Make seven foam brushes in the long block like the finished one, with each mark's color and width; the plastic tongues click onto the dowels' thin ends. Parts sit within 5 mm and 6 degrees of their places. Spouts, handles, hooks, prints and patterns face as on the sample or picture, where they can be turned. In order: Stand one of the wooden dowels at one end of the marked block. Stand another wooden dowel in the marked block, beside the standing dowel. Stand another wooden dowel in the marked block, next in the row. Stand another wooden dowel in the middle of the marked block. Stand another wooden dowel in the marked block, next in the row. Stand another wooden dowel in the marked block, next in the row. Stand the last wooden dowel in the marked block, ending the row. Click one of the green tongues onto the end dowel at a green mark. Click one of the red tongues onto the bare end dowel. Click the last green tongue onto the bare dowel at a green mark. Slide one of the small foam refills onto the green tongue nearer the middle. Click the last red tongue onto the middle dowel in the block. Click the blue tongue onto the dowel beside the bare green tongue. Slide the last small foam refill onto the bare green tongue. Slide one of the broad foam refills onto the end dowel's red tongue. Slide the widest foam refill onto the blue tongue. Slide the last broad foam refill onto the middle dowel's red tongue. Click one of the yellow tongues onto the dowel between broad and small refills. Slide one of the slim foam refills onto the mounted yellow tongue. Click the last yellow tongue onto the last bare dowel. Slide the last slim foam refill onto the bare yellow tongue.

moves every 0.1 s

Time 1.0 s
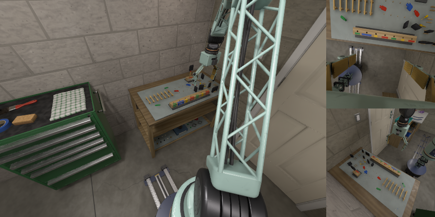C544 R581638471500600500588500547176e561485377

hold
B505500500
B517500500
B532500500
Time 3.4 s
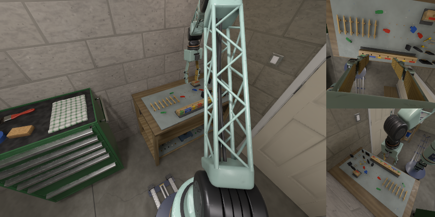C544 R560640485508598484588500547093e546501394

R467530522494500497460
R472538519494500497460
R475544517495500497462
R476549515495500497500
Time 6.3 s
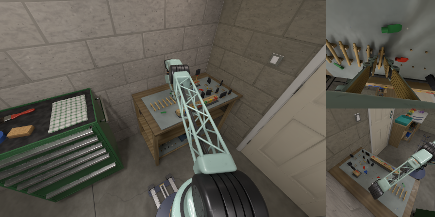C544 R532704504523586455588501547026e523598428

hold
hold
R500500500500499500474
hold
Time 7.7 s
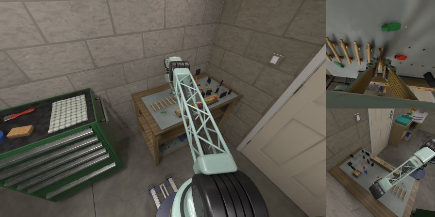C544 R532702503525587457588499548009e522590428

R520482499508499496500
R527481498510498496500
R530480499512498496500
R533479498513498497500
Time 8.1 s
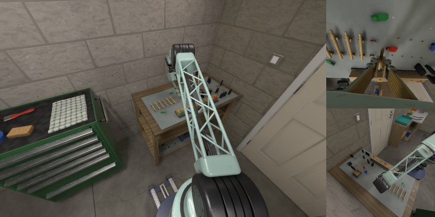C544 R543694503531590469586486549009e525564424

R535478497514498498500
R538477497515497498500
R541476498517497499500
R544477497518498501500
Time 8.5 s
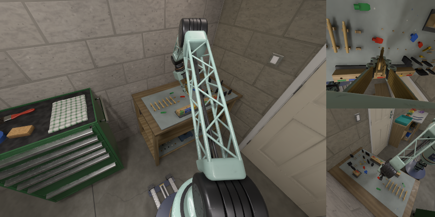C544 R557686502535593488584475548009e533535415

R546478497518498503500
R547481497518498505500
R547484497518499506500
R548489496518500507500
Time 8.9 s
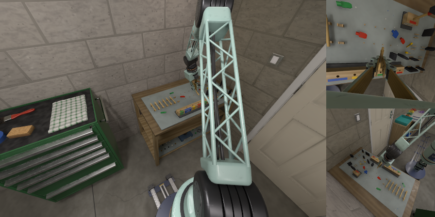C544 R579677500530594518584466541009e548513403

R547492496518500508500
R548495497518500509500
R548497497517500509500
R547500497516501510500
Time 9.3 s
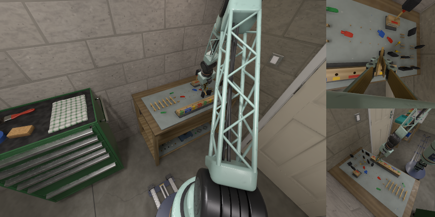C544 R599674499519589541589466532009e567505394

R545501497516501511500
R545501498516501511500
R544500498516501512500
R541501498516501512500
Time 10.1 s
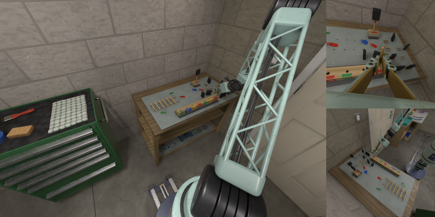C544 R630676496492565576597488520009e608516385

R506512501514497513500
R502511501511497510500
R500508501507497507500
hold
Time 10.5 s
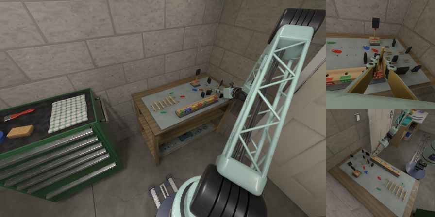C544 R632679496481551584597499523009e620528386

hold
hold
hold
hold
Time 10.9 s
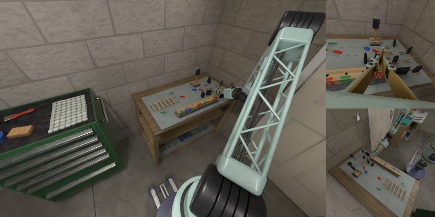C544 R632680496480550584597500523009e621529386

R500503500
R499506500
R499508500
R499510500501501499500
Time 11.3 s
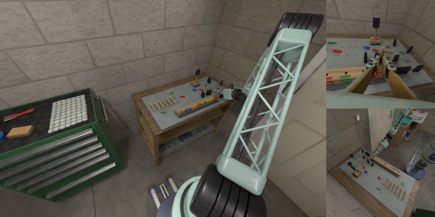C544 R631682496480550584597500523009e621531386

R500514500
R500518500
R500519501
R500518500
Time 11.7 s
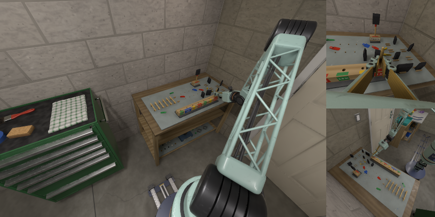C544 R631688496481550585597499523009e623537389

R501513500
R500506500
R500502500499500500500
hold
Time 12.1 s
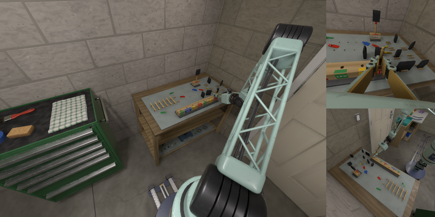C544 R631692496481550584597499523009e623540390

hold
R500500500500500500516
hold
hold
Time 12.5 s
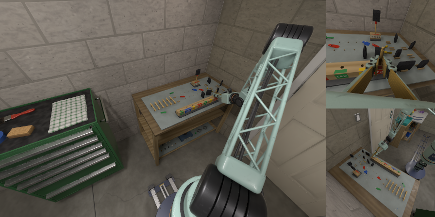C544 R631692496480550584597500523019e623540390

R500500500
hold
R501497497
R501493494
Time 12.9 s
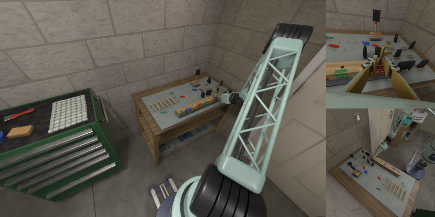C544 R631692496480550584597500523026e623539390

R501487489499500499500
R498482486498500498500
R491476483493501495500
R481474481488501492500
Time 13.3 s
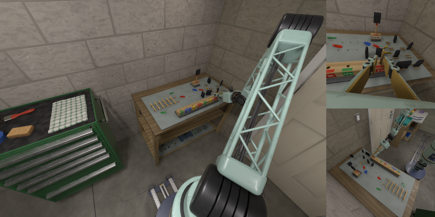C544 R630685490483554582598497522026e620529386

R470474484485501489500
R464478489483500487500
R455485496482498486500
R449490501483497487500
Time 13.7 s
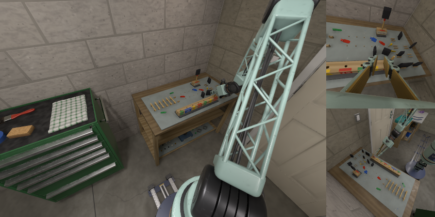C544 R616675485494572569596485524026e599507384

R445495506484497487500
R443497509484496487500
R442497510484496488500
R443498509485496488500
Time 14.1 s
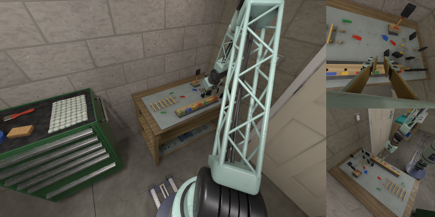C544 R592674488504585552591475534026e572499388

R448497508487497490500
R453497507489498491500
R455498507490497492500
R449498508489497492500
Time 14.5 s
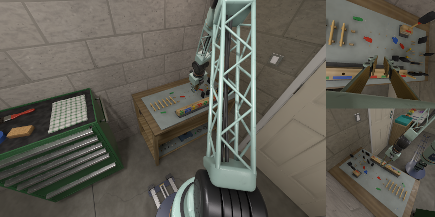C544 R574672491513591539586470542026e552499392

R445498509488498492500
R442498509488498492500
R443498509488498492500
R443497510488498493500
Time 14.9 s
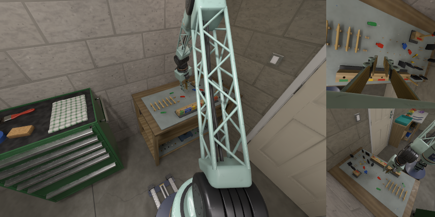C544 R548671495524595521580468551026e531505397

R443498509488499494500
R444499509489500495500
R447500509489500496500
R452502509489501498500
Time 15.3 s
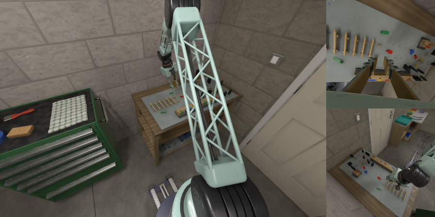C544 R524670499532595504577471557026e513517404

R462507507488502499500
R475513504487504499500
R488520501486505500500
R502526499485506501500
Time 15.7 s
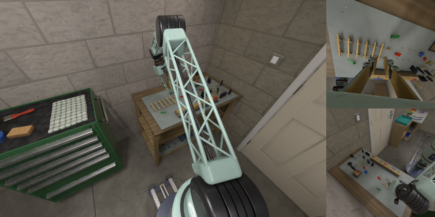C544 R511673501533593487579480558026e505538413

R514530497485508502500
R523534495486508503500
R528535494487508504500
R525532496490506503500
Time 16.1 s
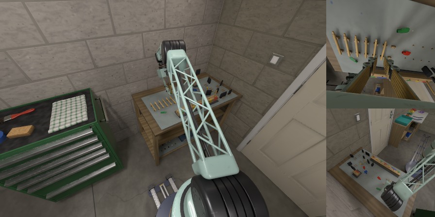C544 R518686499527589462586496551026e512565423

R517529498494504501500
R508520498498502500500
R504512500
R502505500
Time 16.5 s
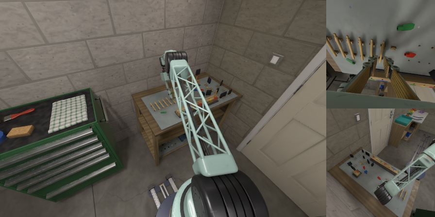C544 R522695498524587456588500548026e516578426

hold
R501501501500500500500
hold
hold
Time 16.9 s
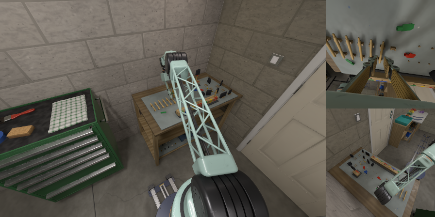C544 R522696498524587456588500548026e516579426

hold
R500500500
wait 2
R500503500
R500508500
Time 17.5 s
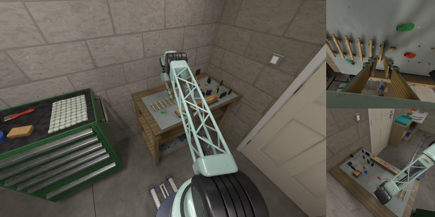C544 R522696498524587456588500548026e516579426

R500514501
R500517501
R500516501
R500512500
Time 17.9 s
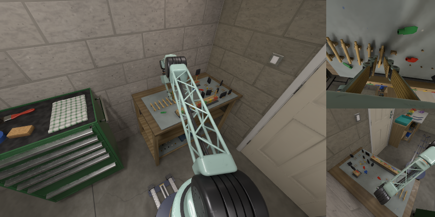C544 R522703498524586456588500548026e516585427

R500508500
R499504500
hold
R500500501
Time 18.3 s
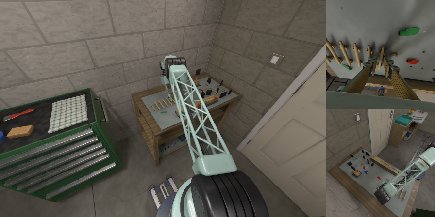C544 R522705498524587456588500548026e516586427

hold
hold
R500500500500500500474
hold
hold
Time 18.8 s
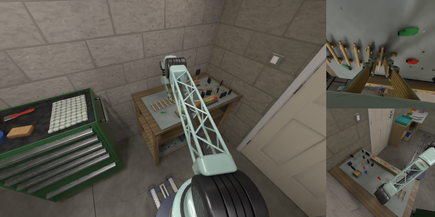C544 R522705498524587456588500548024e516587427

hold
hold
hold
hold
R500498500
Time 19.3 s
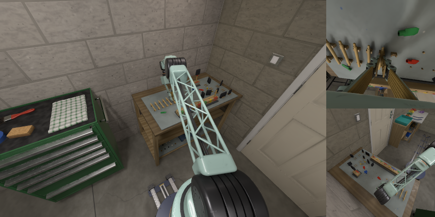C544 R522705498524587456588500548009e516587427

R500496500
R501490500502500500500
R502484499504499499500
R511480498508498498500
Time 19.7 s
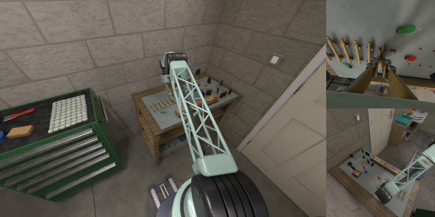C544 R523700498525588460587497549009e516579426

R522480498510498497500
R529479497512498498500
R533479497513498499500
R535477497514498499500
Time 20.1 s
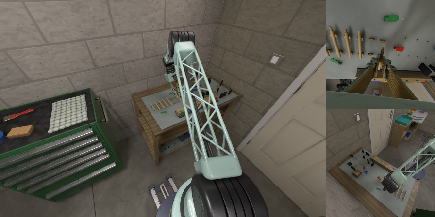C544 R534693497529592474586487550009e520551420

R537477497516498500500
R539475496517498501500
R542475495518497502500
R544477496518498504500
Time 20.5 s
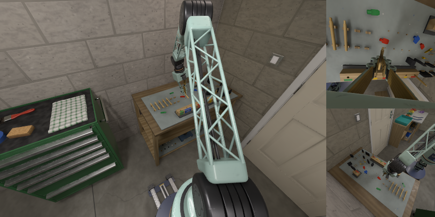C544 R553682495528596502584475548009e531523409

R546479495518499505500
R548483495518499506500
R548487495518500507500
R549491495518501508500
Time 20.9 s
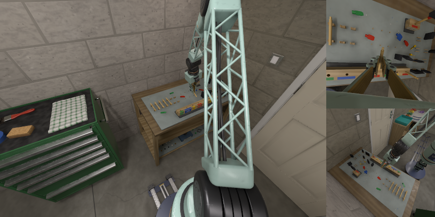C544 R571676493521595525586470542009e547505397

R549494495518501509500
R548497495517502510500
R548499495517502511500
R547500495517502511500
